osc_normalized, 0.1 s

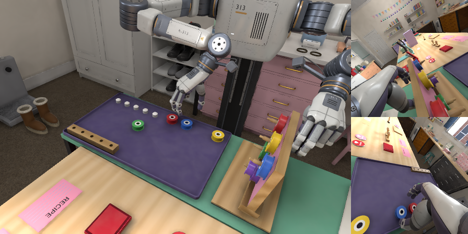R 481 -85 91, 2 7 -100, 74 -67 -4, 62, tips 15 8 125, 23 85 126, 6 86 125, -10 40 66, -21 39 59. L 587 237 162, 28 -16 -95, -96 4 -29, 46, tips 15 -16 124, 24 -77 125, 7 -77 125, -10 -40 66, -21 -39 59. Base. Camera 1086 122 535, -73 -31 -60, -43 90 6

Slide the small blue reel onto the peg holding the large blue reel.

[-0.007, -0.012, -0.045, -0.019, 0.000, -0.006, -0.30, 0.000, 0.000, 0.000, 0.000, 0.000, 0.000, 0.000, 0.000, 0.000, 0.000, 0.000, 0.000, 0.000, 0.000, 0.000, 0.000, 0.000, 0.000, 0.000, 0.000, 0.000, 0.04, 0.000, 0.000, 0.000, 0.000, 0.000, 0.000, 0.000, 0.000, 0.000, 0.000, 0.000, 0.000, 0.000, 0.000, 0.000, 0.000, 0.000, 0.000]
